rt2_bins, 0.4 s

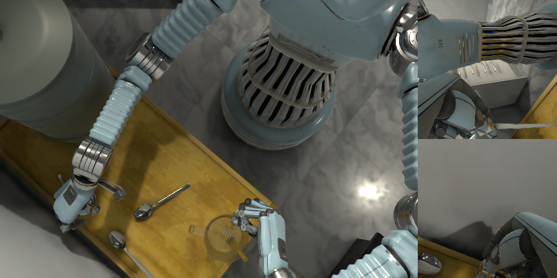R 745 -294 103, -7 23 -97, 93 -35 -15, 12, tips 17 63 127, 16 114 127, 7 69 81, -9 63 72, -20 60 63. L 564 41 273, 23 -75 -62, 97 17 15, 0, tips 17 -80 126, 19 -93 128, 6 -71 79, -10 -64 57, -22 -62 51. Camera 586 -27 1091, -17 -9 -98, -48 88 1

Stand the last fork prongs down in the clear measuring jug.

0 128 128 128 128 128 128 227 128 128 128 128 128 128 128 128 128 128 128 128 128 128 128 126 128 72 128 128 128 255 128 128 128 128 128 128 128 128 128 128 128 128 128 128 128
